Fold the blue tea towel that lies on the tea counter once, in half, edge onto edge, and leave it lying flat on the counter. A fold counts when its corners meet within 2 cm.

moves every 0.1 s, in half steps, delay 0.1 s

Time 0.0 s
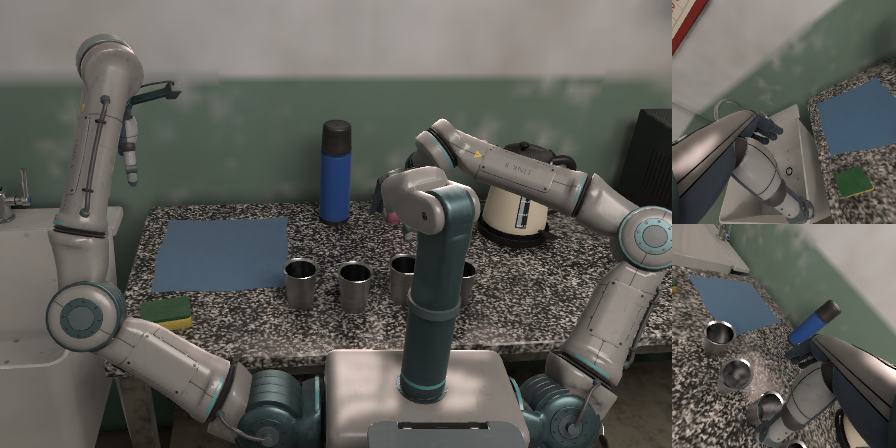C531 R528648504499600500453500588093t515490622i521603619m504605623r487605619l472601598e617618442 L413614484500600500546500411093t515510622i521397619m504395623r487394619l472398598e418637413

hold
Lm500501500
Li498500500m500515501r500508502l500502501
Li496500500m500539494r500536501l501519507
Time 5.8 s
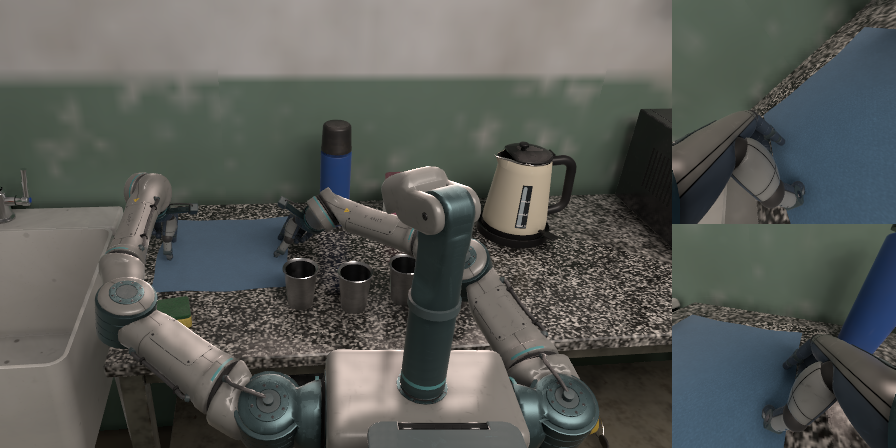C531 R470698558447585500503502600035t516510622i516585623m507536587r491532578l482533570e560656474 L408698550500600499511499401035t515490622i515415623m507464587r492469578l482468570e419659441

Ri499501500
L500500500
Rt498500501
L500504500
L500508500
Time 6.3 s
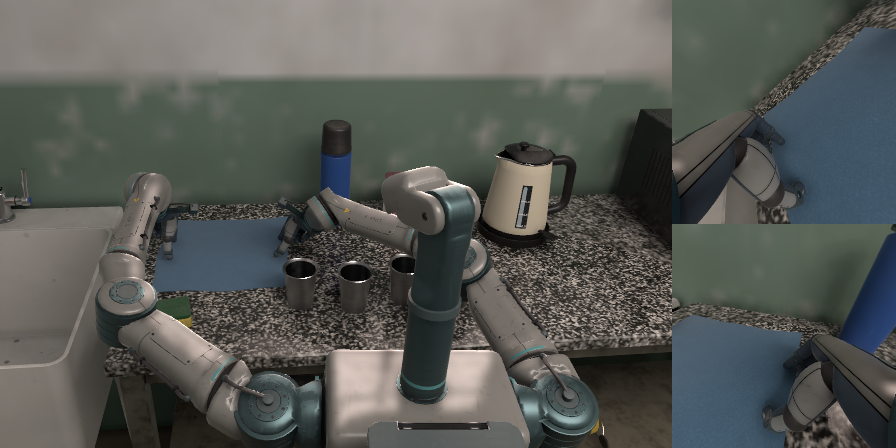C531 R470698558447585500503502600035t516510622i515585623m507536587r491532578l482533570e560656474 L408698550500600499511499401035t515490622i515415623m507464587r492469578l482468570e419659441

hold
Rt497500500
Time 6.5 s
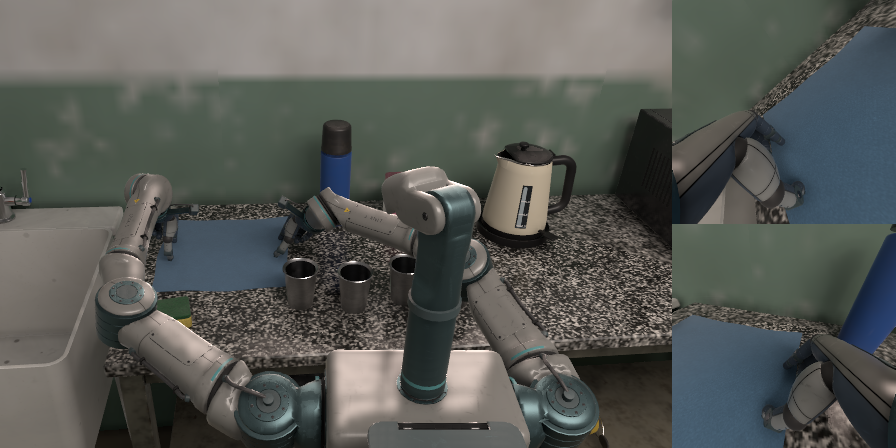C531 R470698558447585500503502600035t516510622i515585623m507536587r491532578l482533570e560656474 L408699550500600499511499401035t515490622i515415623m507464587r492469578l482468570e419659441

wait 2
Rt497499499
hold
L498504502
Rt497499500
hold
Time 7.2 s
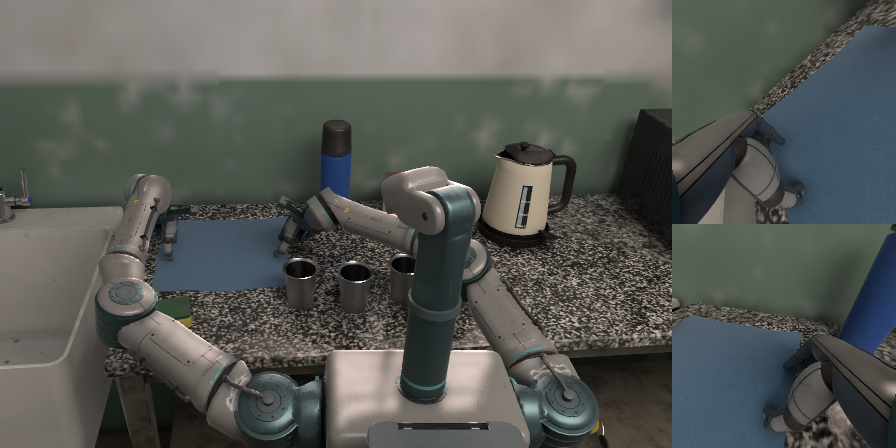C531 R470698558447585500503502600035t515510622i515585623m507536587r491532578l482533570e560656474 L408699550500600499511499401035t515490622i515415623m507464587r492469578l482468570e419659441

Rt497499500
Lt500500501
Rt496499500
L500506502i499500500
L500510502
L498512502t501501500
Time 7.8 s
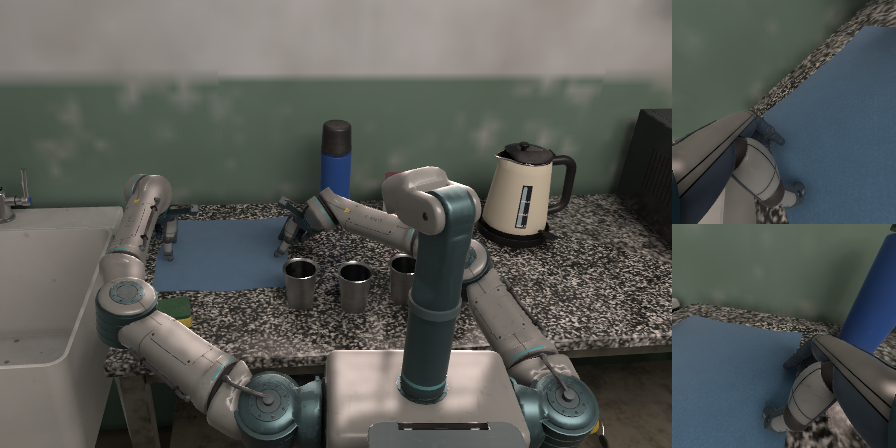C531 R470698558447585500503502600035t515510622i515585623m507536587r491532578l482533570e560656474 L408699550500600499511499401035t514490622i515415623m507464587r492469578l482468570e419659441

Ri500499500
R498506502
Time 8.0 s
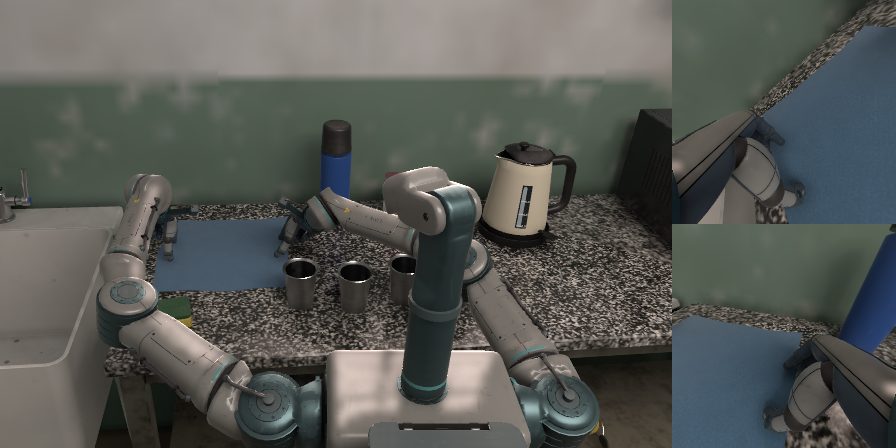C531 R470698558447585500503502600035t515510622i515585623m507536587r491532578l482533570e560656474 L408699550500600499511499401036t515490622i515415623m507464587r492469578l482468570e419659442

hold
Rt497499500i500498500 Lt501500500i500501500
Rt499510500i500486500 Lt500489500i500512500
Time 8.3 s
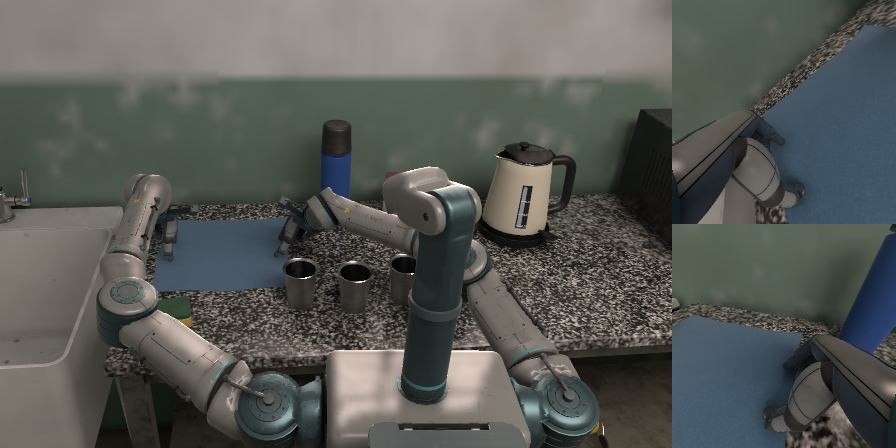C531 R470698558447585500503502600035t515510622i515584623m507536587r491532578l482533570e560656474 L408699550500600499511499401036t515490622i515415623m507464587r492469578l482468570e419659442

Rt500511500i500486500
Ri500488500 Li500512500
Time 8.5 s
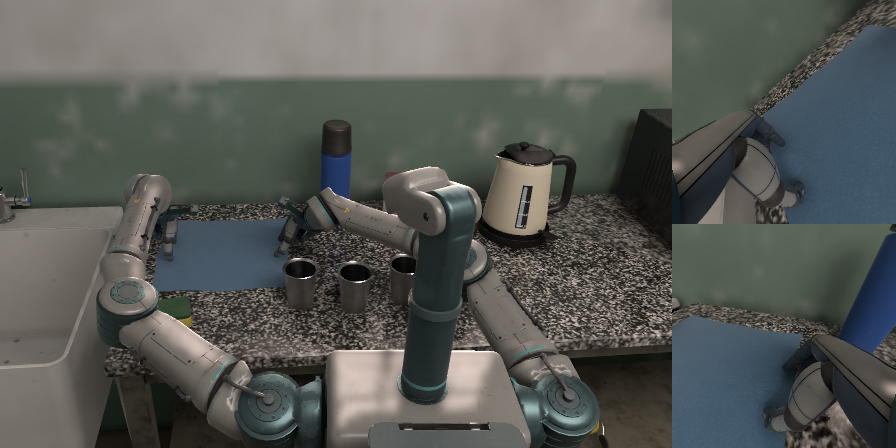C531 R470698557447585500503502600029t515512622i515577623m507536587r491532578l482533570e560656474 L408699550500600499511499401030t514487622i514420623m507464587r492469578l482468570e419659442

Rt500507500i501488499 Lt501493500i501512500
Rt499505500i501489499 Li501511499
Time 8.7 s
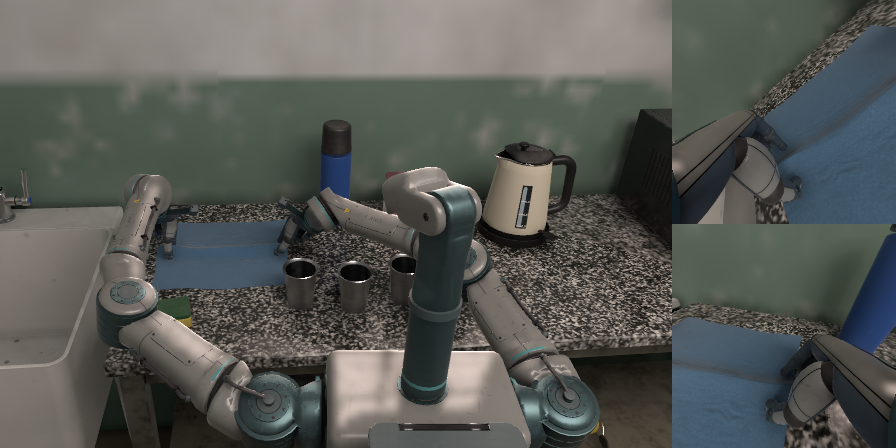C531 R470698558447585500503502600019t516519622i515570623m507536587r491532578l482533570e560656474 L408699550500600499511499401022t514482622i515427623m507464587r492469578l482468570e419659442

Rt499505500i501491499 Lt501495500i502512499
Rt499507500i500499500 Lt500494500i500503500
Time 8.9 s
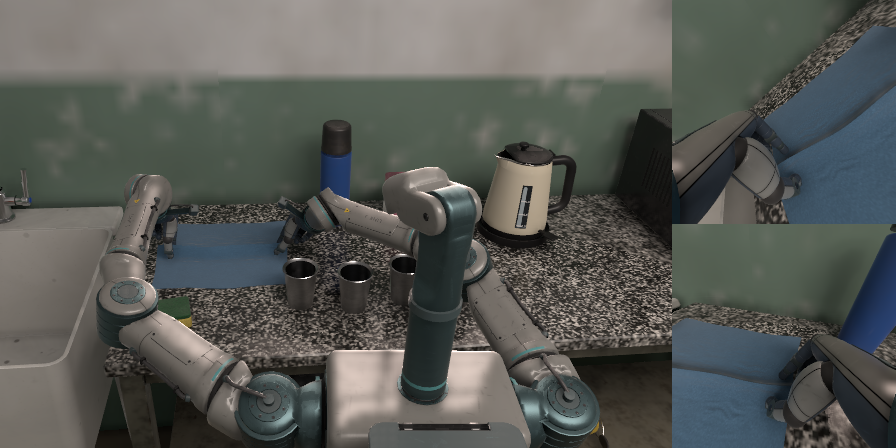C531 R470698557447585500503502600013t517521622i516563622m507536587r491532578l482533570e560656474 L408699550500600499511499401016t515480622i515435622m507464587r492469578l482468570e419659442

Rt498511500i500498500 Lt500490500
Rt498512500 Lt500489500i500502500
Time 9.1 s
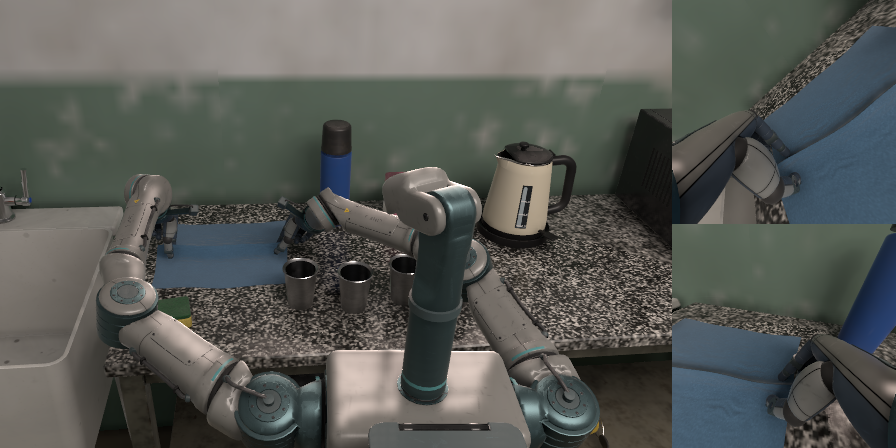C531 R470698557447585500503502600010t517524622i516561622m507536587r491532578l482533570e560656474 L408699550500600498511498401012t515477622i516438622m507464587r492469578l482468570e419659442

Rt499510497i502489497m500500499r500499499l501500500 Lt500488500
Rt501527488i506470488m500499496r500499496l501499497 Lt501491497i502512497m500500499r500500499
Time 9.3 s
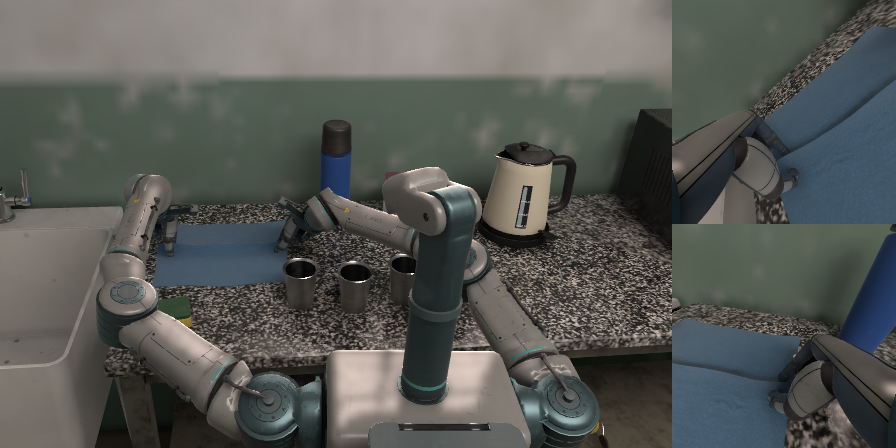C531 R470698557447585500503502600002t517531623i516560622m507536587r491532578l482533570e560656474 L408699550500600499511498401005t515471622i516438622m507464587r492469578l482468570e419659442

Rt504538476i509458474m500498496l502499496 Lt504474488i506530487m500501496r500501496l501500497
Rt502529485i506471483m500498496r500499496 Lt506462476i509542474m500502496l502501496
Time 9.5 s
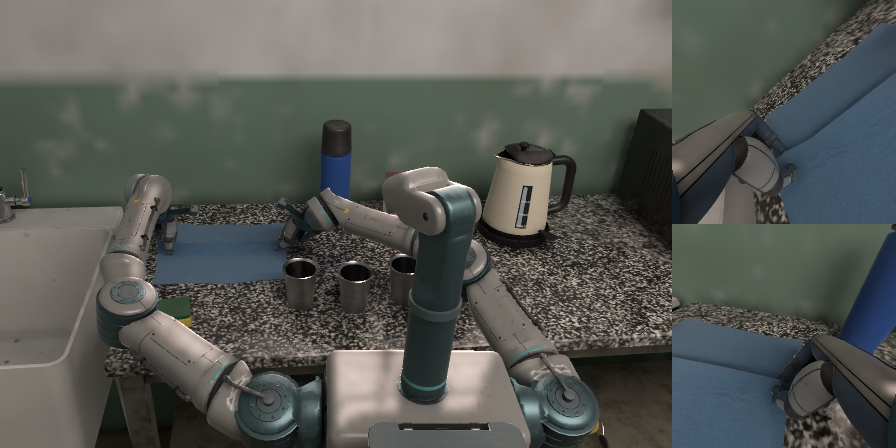C531 R470698558447585500503502600000t517536620i518551620m507536585r491531576l482532568e560656474 L408700550500600498511498401000t515464620i517445621m507464586r492469578l482468570e419659442

Rt501524490i505477488m500498496r500499496l502500496 Lt505468481i508535478m500502496r500501496
Rt500516495i503483493m500498496r500499496l501499496 Lt505471485i507531482m500502496r500501496l502500496
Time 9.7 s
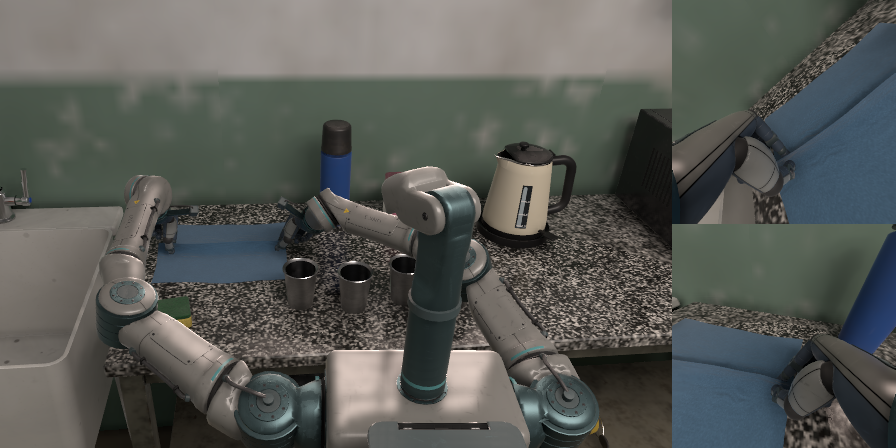C531 R470698558447585500503502600000t517537620i517551620m507534582r491530575l483532566e560656474 L408700550500600499511499401000t516462619i517447620m507465583r492470575l483469567e419659441

Rt499507499i502491497m500499496r500499496l501499496 Lt503476489i505527486m500502496r500501496l502500496
Rt498504500i501494498m500499496r500499496l501499496 Lt502483494i504520491m500501496r500501496l501501496
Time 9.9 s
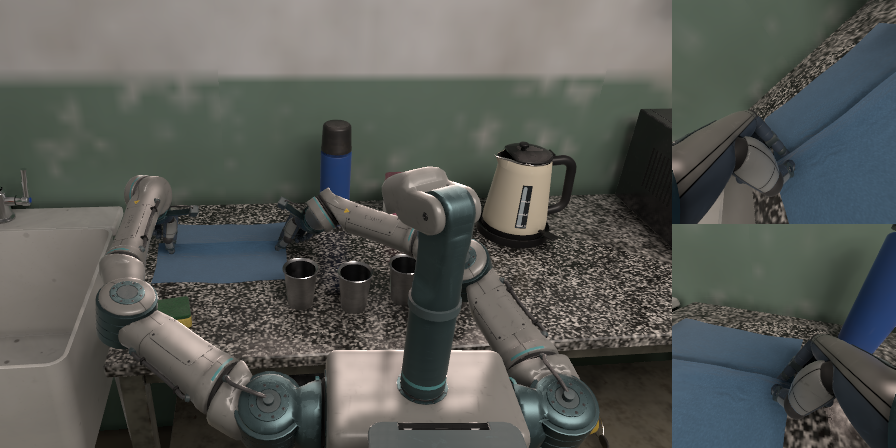C531 R470698558447585500503502600000t517537621i517552620m507533580r492530572l483531563e560656474 L408700550500600499511499401000t516461619i517447620m507466581r492470573l483469565e419659441

Rt498503499i500495498m500499496r500499496 Lt501488497i503516494m500501496r500501496l501501496
Ri500495498m500500497l500501500 Lt501493499i502511496m500501496r500501496l500501496
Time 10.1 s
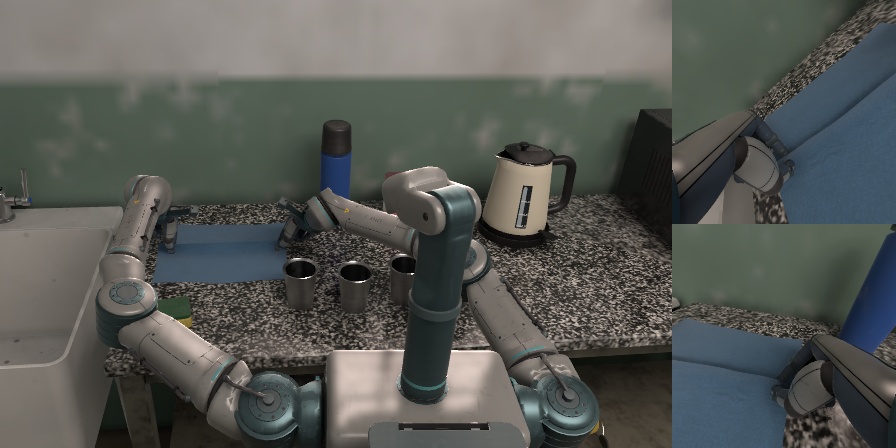C531 R470698558447585500503502600000t517537621i518552620m507533577r492529570l484530560e560656474 L408700550500600499511499401000t515461620i517446620m507467579r492471571l484470562e419659441

Rm500501499r500501498l500501502 Lt501495499i502510497m500501496r500501496
Rt499504499m500501501r500501499l500501503 Lt500496499i501508497m500501496r500501496l500499498
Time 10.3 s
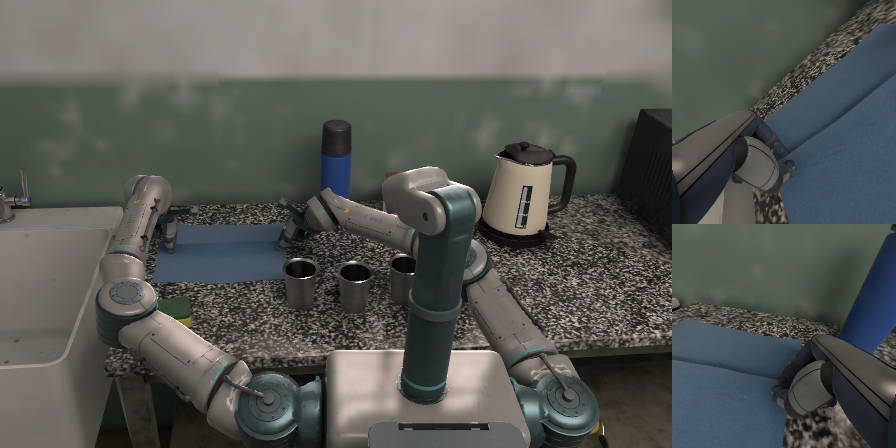C531 R470698558447585500503502600000t517536621i517552620m507532575r492529569l483531560e560656474 L408700550500600499511499401000t515461620i517446621m507468576r492472569l484470560e419659441

R498502502t499505499i501494498 L500506500m500500497r500500497
R498500502t499507498i501492497r500500498l500500501 L500502500l500499500
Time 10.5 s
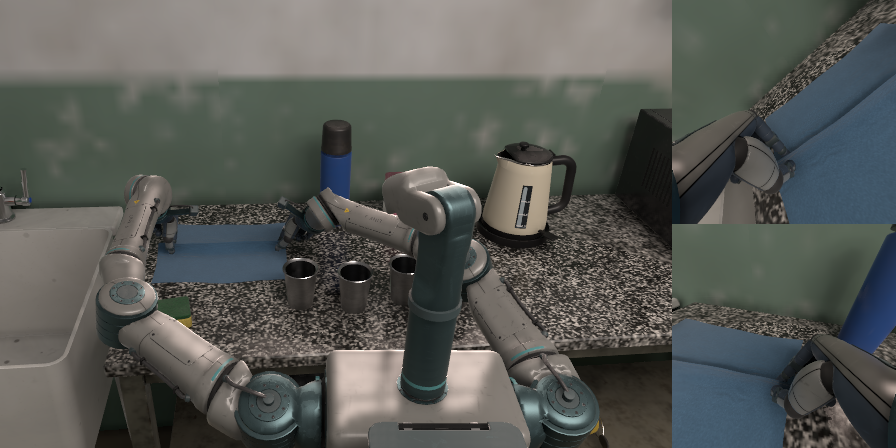C531 R470698558447585500503502600000t517536621i517552620m507533576r492530569l483531561e560656474 L408700550500600499511499401000t515461620i517446621m507468574r492472567l483470558e419659441

R498498500m500500499r500500497l501500500 L498498502m500499499
Rm500500497r500500496l501500499 Lr500499498
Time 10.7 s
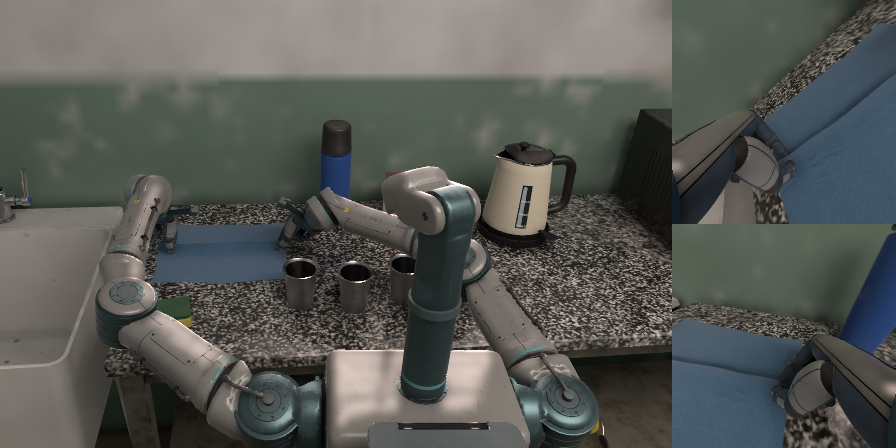C531 R470698558447585500503502600000t517537621i517552620m507533576r492530569l483531561e560656474 L408699550500600499511499401000t515462621i517446620m507468573r492472566l483469558e419659441

R500498502t499505499i501494498 Ll501500501
Rt499504499i501495498m500499500r500500499l500500501
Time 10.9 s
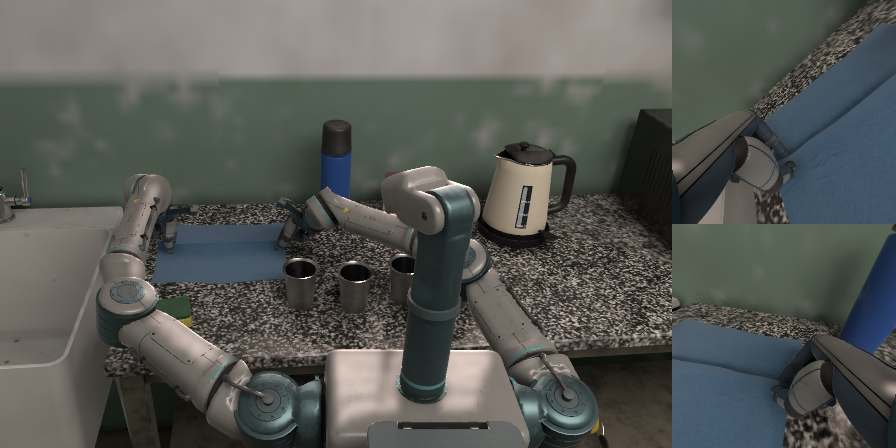C531 R470698558447585500503502600000t517537621i517552620m507533575r492530568l483531560e560656474 L407699550500600498511498401000t515462621i517447620m507467572r492471566l483469558e419659442

R500496500m500500502l500500503 L502496500
R500490500m500500503r500500501 L500492500
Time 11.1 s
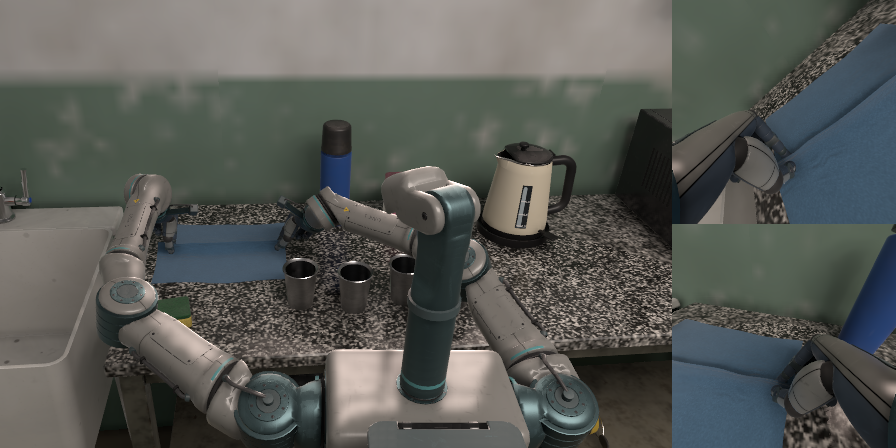C531 R470698558447585500503502600000t516537622i517552620m507533575r492530568l483531560e560656474 L408699550500600499511499401000t515462621i517447620m507467572r492471566l483469558e419659442

R500482500 L500484500
R500476500m500501502l501500502 L500476498
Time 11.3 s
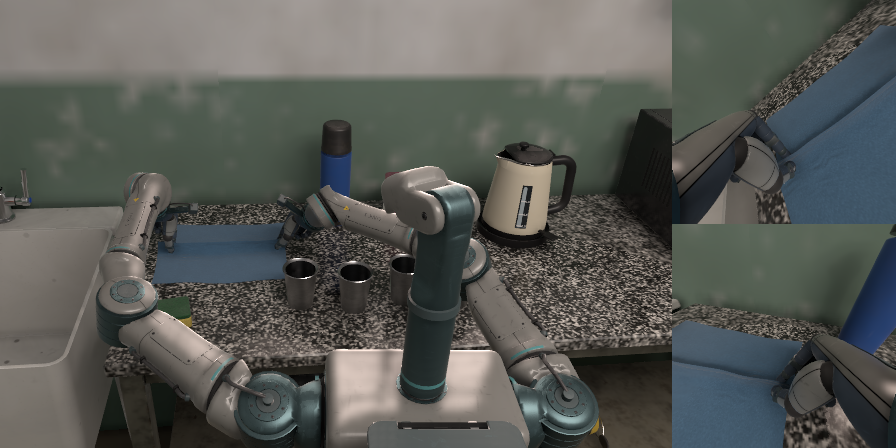C531 R470696558447585500503502600000t516537622i517552620m507533576r492530569l483531561e560655474 L407698550500600499511498401000t515462621i517447620m507467572r492471566l483469558e419659442

R500472500r499500500 L502472498
R500470500 L500470500
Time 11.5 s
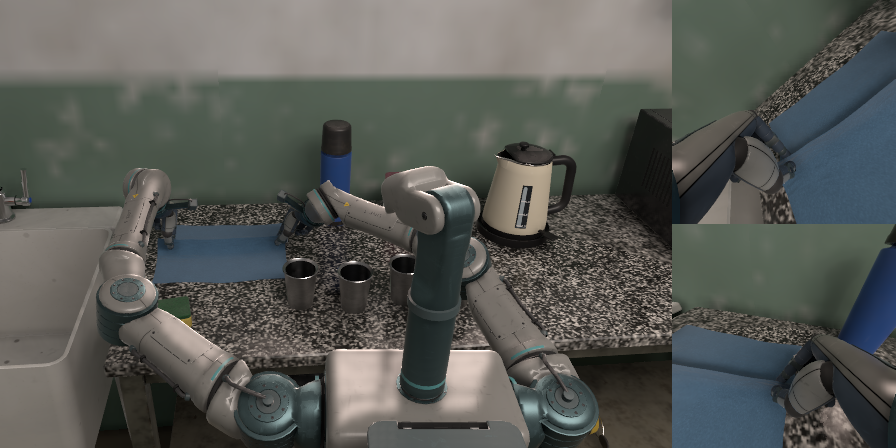C531 R470693558447585500503502600000t516537622i517552620m507533577r492530569l483531562e560655474 L408695550501600499511499401000t515462621i517447620m507467572r492471566l483469558e420658442

R500474500 L500472502
R500480500 L500478500
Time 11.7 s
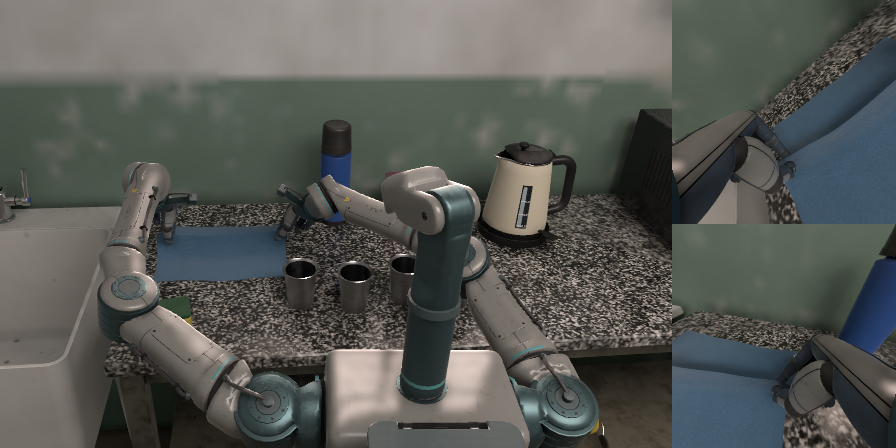C531 R470690558447585500503502600000t516537622i517552620m507534578r492530570l483531562e559654473 L408692550500600499511499401000t515462621i517447620m507467572r492471566l483469558e420657442

R500488500 L500488500
R500494500
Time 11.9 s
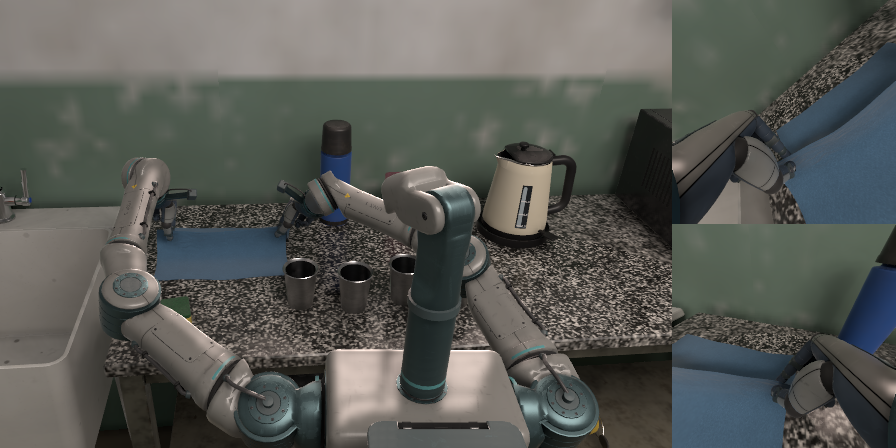C531 R470688558447585500503502600000t516537622i517552620m507534578r492530570l483531562e559653473 L408690550501600499511499401000t515462621i517447620m507467572r492471566l483469558e421656442

L500500500
hold
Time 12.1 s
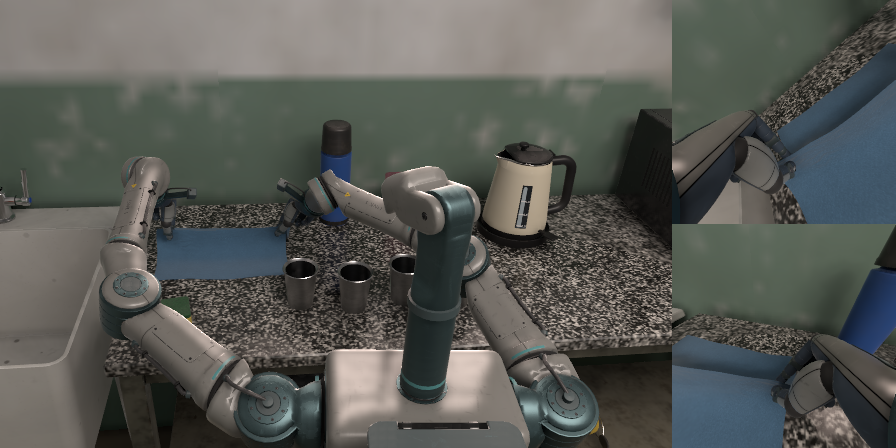C531 R470688558447585500503502600000t516537622i517552620m507534578r492530570l483531562e559653473 L408690550501600499511499401000t515462621i517447620m507467572r492471566l483469558e421656443

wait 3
L500498500
hold
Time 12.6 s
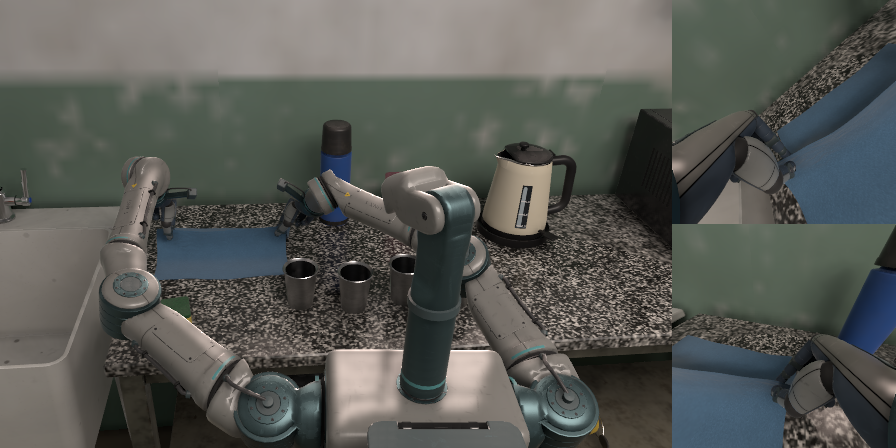C531 R470688558447585500503502600000t516537622i517552620m507534578r492530570l483531562e559653473 L408690550500600499511499401000t515462621i517447620m507467572r492471566l483469558e421656442

hold
hold
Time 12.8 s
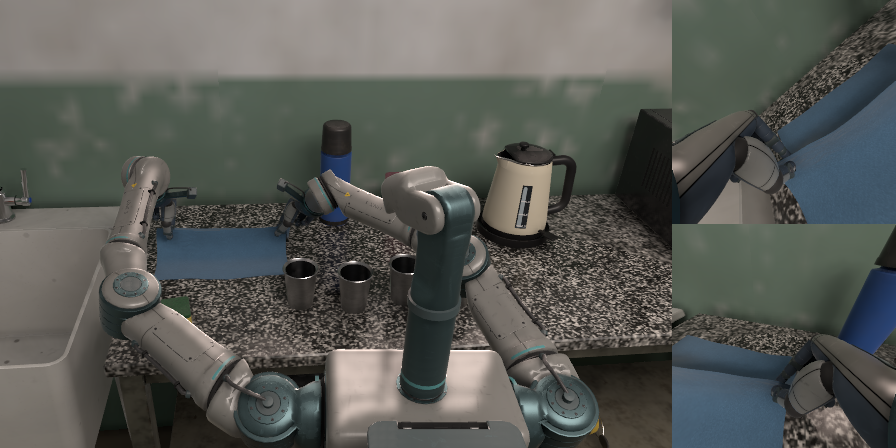C531 R470688558447585500503502600000t516537622i517552620m507534578r492530570l483531562e559653473 L408689550500600499511499401000t515462621i517447620m507467572r492471566l483469558e421655442

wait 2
R502484504506500499500 L502484502506502501500
R505466509514500500500 L503466506514504502500
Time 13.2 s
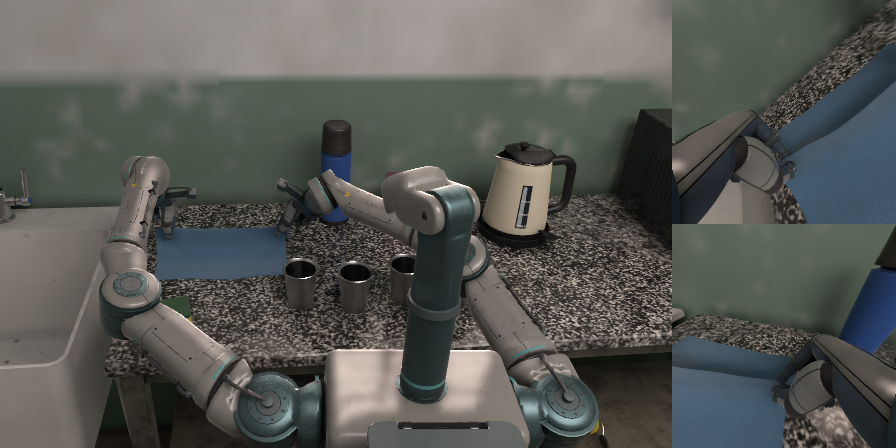C531 R470688558447585501503501600000t516537622i517552620m507534578r492530570l483531562e559653473 L408689551500600499511499401000t515462621i517447620m507467572r492471566l483469558e421655443

R511446511522500501500 L505446511522506503500
R512434516528500499500e515460490 L506434515528508501500e490502485
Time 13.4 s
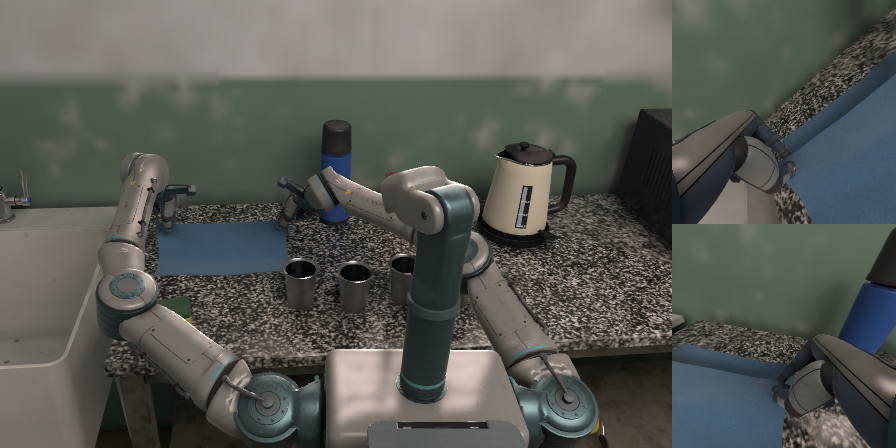C531 R471683559447585506503494600000t516537622i517552620m507534578r492530570l483531562e560651473 L408684552500600506509506401000t515462621i517447620m507467572r492471566l483469558e420655441

R512436522531500498500 L506434519530510502500
R509444525532500498500 L503444525532510502500i501508497
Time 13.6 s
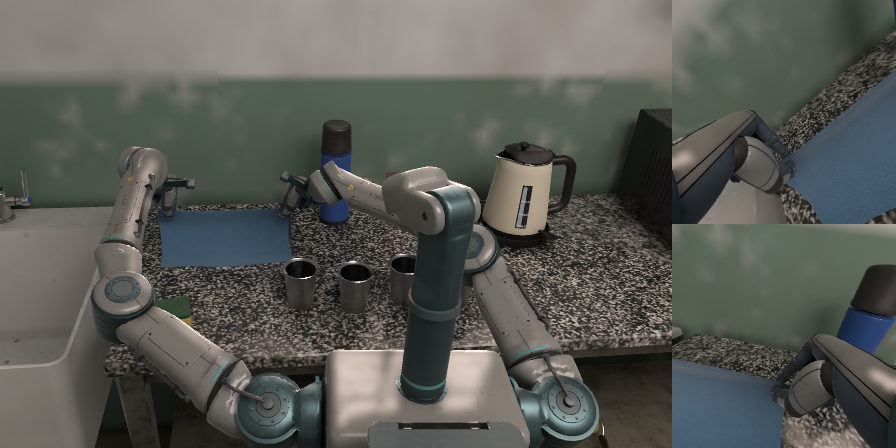C531 R472675562447584516503483599000t516537622i517552620m507534578r492530570l483531562e562647472 L409676554499599517506517402000t515462621i517447620m507467572r492471566l483469558e419655440

R510452533534500500500 L502452531534510500500
R510460535536500500500 L502462532536510500500
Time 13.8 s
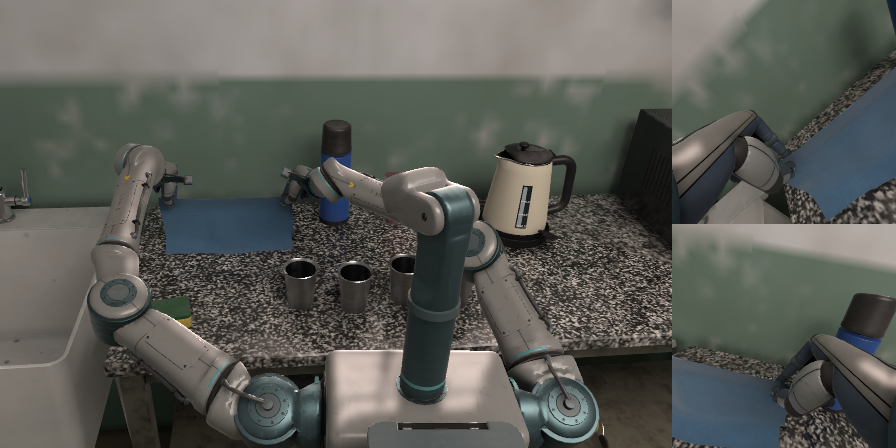C531 R473669565448581526503471596000t516537622i518552620m507534578r492530570l483531562e562644471 L409670557500596529502529404000t515462621i517447620m507467572r492471566l483469558e419655438

R507470541536500498500i501494498r500500499 L500474536536510500500
R503484543536500498500t500506498m500499499r500500498 L495486540536510498500
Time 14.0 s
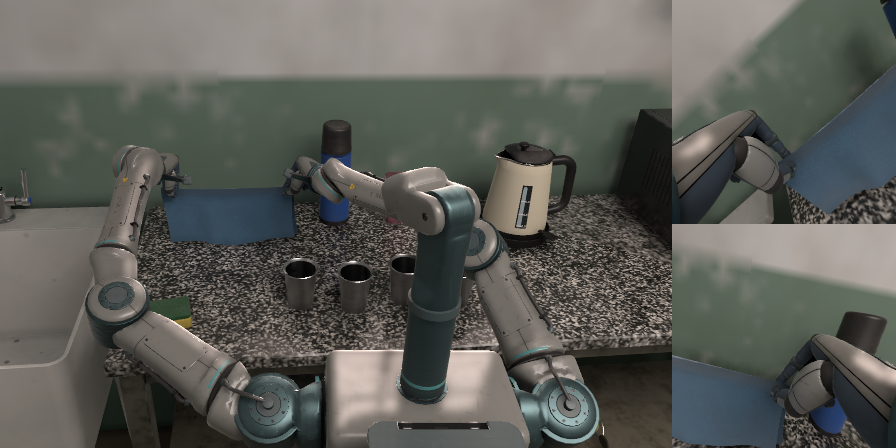C531 R474665569448577537502458591000t516536622i518551620m507534578r492530570l483531562e562642470 L410666562501591542498542409000t516462621i517447620m507467572r492471566l483469558e418656438

R500494546536500500500i501493498m500499498r500500497l501500500 L495496544537512496500
R499502538532500500500t499507497m500499497l501500499 L493502537532510498500
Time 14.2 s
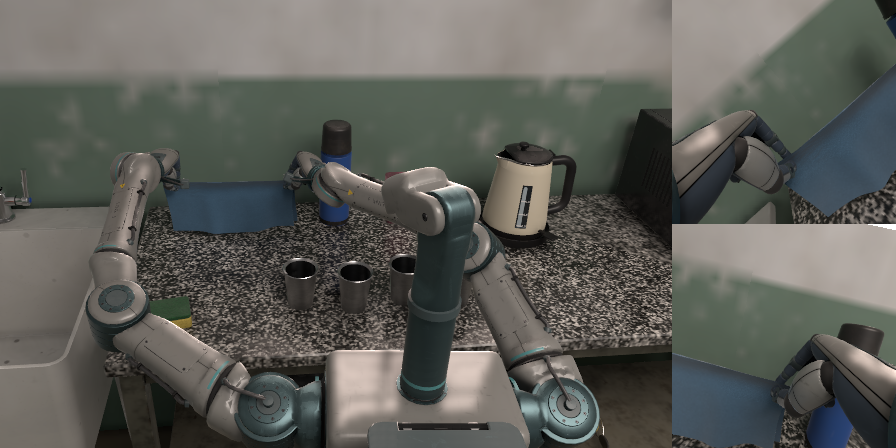C531 R474663574449572547502446584000t516536622i518551620m507533577r492530570l483531562e561643470 L410664566503585553495553416000t516462621i517447620m507467572r492471566l483469558e418658438

R502512502512502499500m500500497r500500496l501500498 L496514502512502499500t500494498
R507524463490502499500t499509497i501493497m500500497 L501526460490494501500
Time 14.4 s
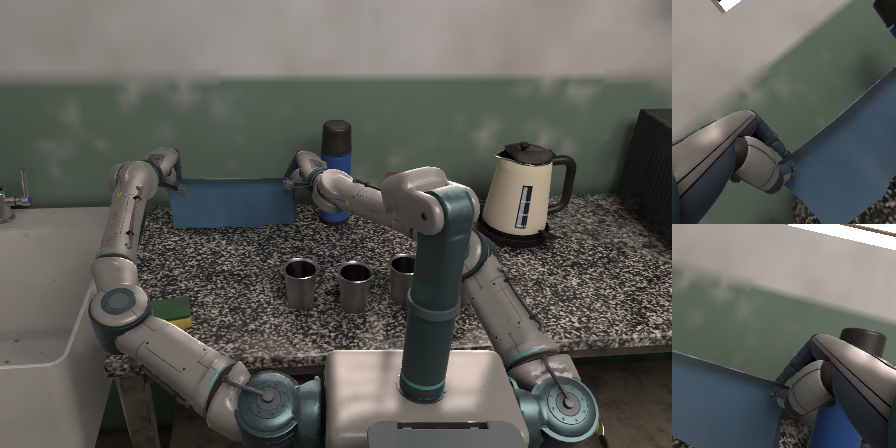C531 R474664578449567554502438579000t516536622i518550619m507533576r492530569l483531561e559646470 L410665570505579561493561421000t516462621i517447620m507467572r492471566l483469558e418661440

R512530435478504495500r500500496l501500499 L506532432478490501500
R511534427473506493500 L507540424474490501500e474506447
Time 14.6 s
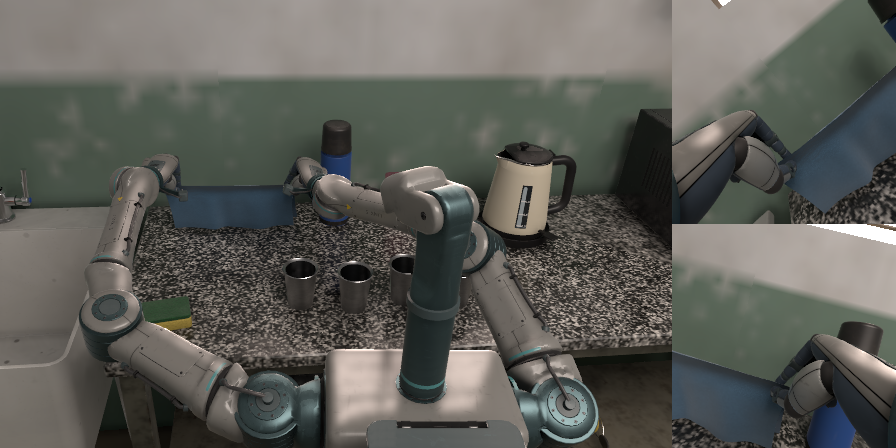C531 R474667572450570550502443582000t516536622i518550619m507533574r492529567l483531560e561642469 L410668564503582557495557418000t516462621i517448620m507467572r492471566l483469558e416661435

R509542429467510488500 L505546426470488500500e478514449
R508544430466510482500l501500500 L502548430468488500500
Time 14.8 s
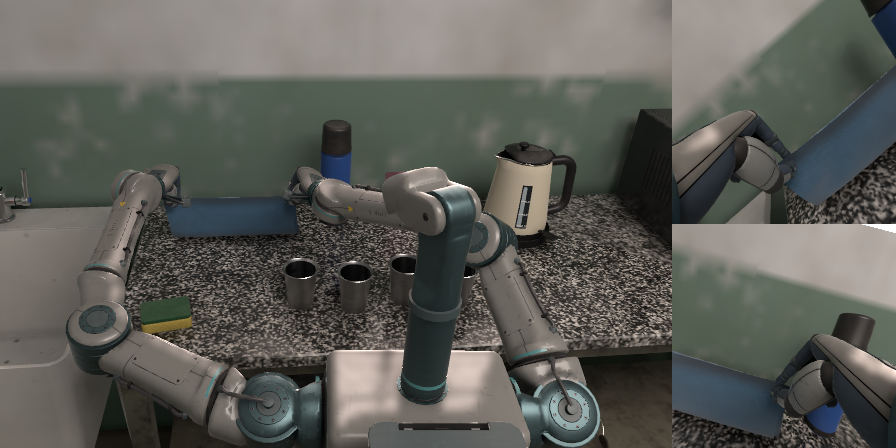C531 R475671564453576544503451587000t516536622i518551619m507533573r492529566l483531559e564637468 L411672556501587549497549413000t517463621i517448620m507467572r492471566l483469558e413661429

R508546432468508478500 L504550434468490498500
R507550438472508479500m500500499 L505552438470490498500
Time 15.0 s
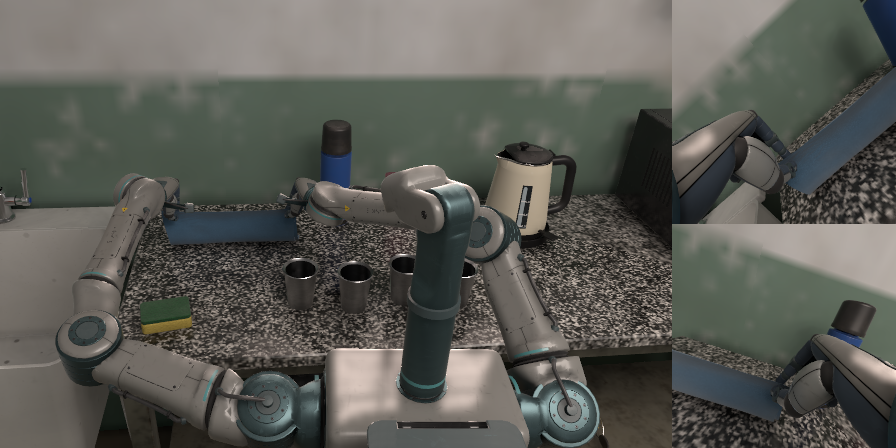C531 R476676556460584536503462592000t516536622i518550619m507533573r492529566l483531559e564633465 L412677548499592538501538408000t517463621i517448620m507467572r492471566l483469558e411663425

R506550448474506481500 L502552446474490499500
R506550452476504483500 L502554452478492499500
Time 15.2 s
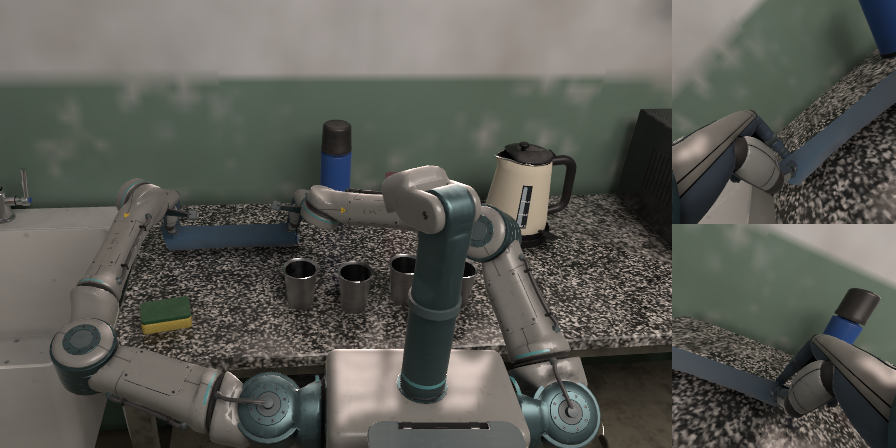C531 R477681550467590529503470595000t516536622i518551619m507533573r492529566l483530559e564631464 L413682542499596530505530405000t517463621i517448620m507467572r492471566l483469558e410664421

R505546458480504485500 L501550458480494500500
R504544464481504488500 L501546462480494500500
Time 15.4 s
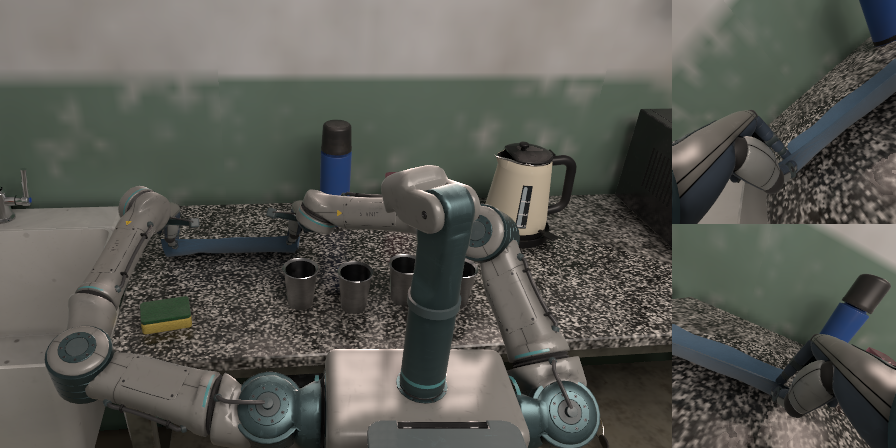C531 R477687545472594522502478598000t516536622i518550619m507533573r492529566l483530559e563631464 L413688537498597522507523403000t517463621i517448620m507467572r492471566l483469558e409666418

R503536472485502492500 L499538472484494498500
R502528480489500495500 L498528480488496499500
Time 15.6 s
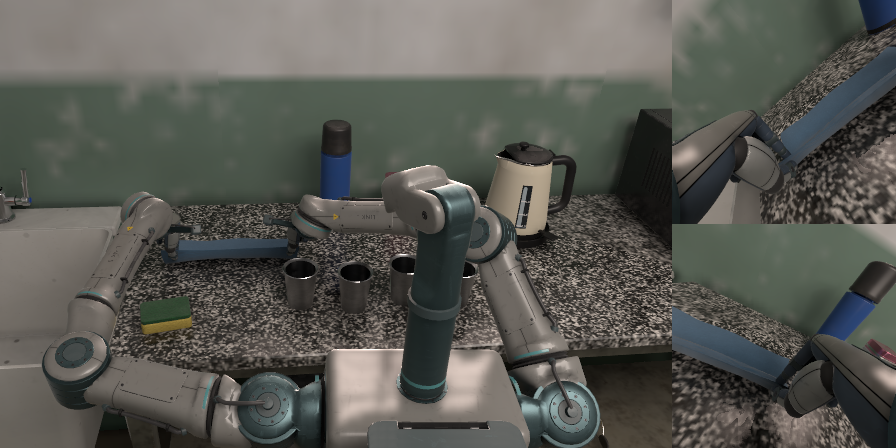C531 R478691541476596516503484599000t516536622i518550619m507533572r492529566l483530559e562631463 L414692533498599516509516402000t517463621i517448620m507467572r492471566l483469558e409667417

R503516490 L497516488
R502506496
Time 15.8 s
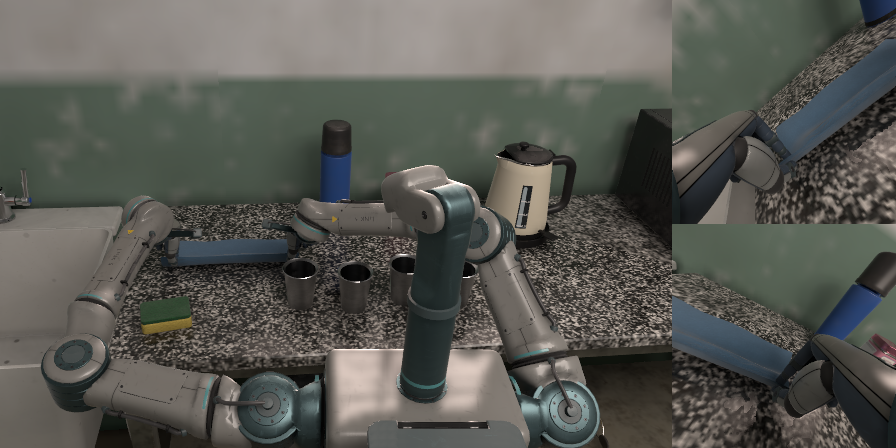C531 R478693539477596513503487599000t516536622i518550619m507533572r492529566l483530559e562632464 L414695531499599513510513401000t517463621i517448620m507467572r492471566l483469558e409667416

L498504498
hold
Rl500500501 Li501506498
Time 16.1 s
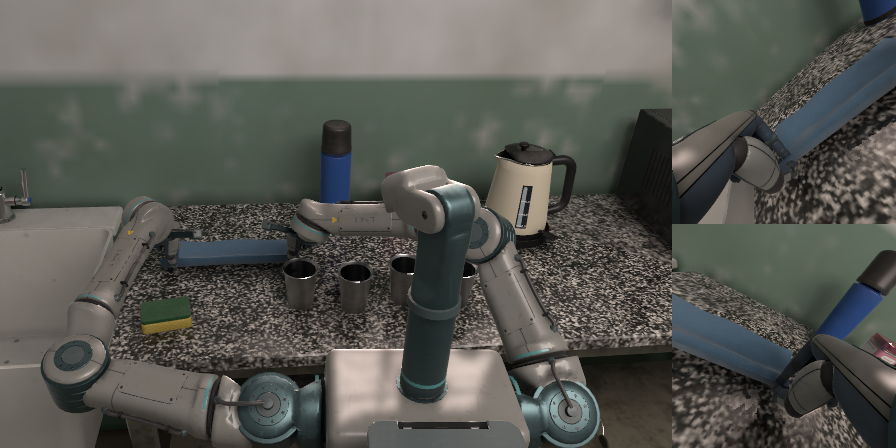C531 R478693539478597513503487599000t516536622i518550619m507533572r492529566l483530559e562632464 L414695531499599513510513401000t517463621i517448620m507467572r492471566l483469558e408667416

R502502498t499503499i500499500m500500504r499500502l500500502 L496502498t498499499i500501500m500500504r499499502l500500502
R502502496t499493500i499512503m500502510r499501507l500501508 L497502494t498508500i499489502m500498510r499499506l500500505
R503500492496500500500t499487500i498521503m500502511r499501506l500501507 L497502492496500500500t498514501i498481503m500498511l499499508
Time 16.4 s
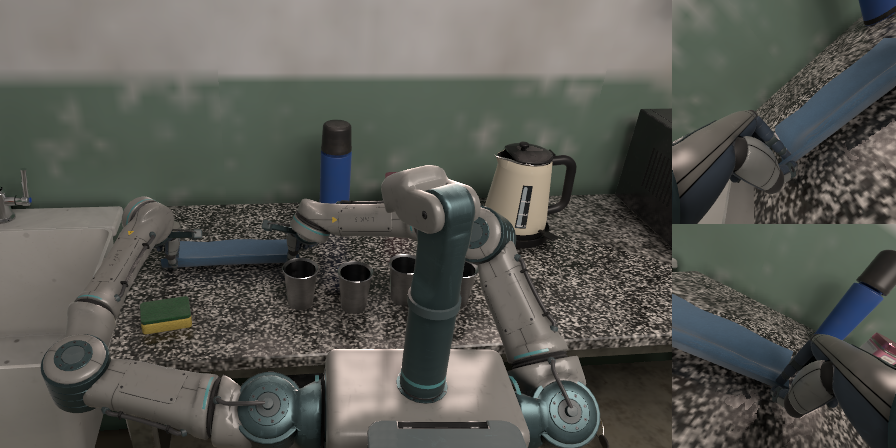C531 R478694539478597513503487599000t516536622i518551619m507533573r492529566l482530559e562632464 L414695531499599513510513401000t517463621i517448620m507467573r492471566l483469558e408667416

R501500488t499487500i498520503m500503510 L501502490t499514501i498481502m500497510r500500507
R502500486496500500500r500501503l500501502 L503500488496500500500i499489501r500500505
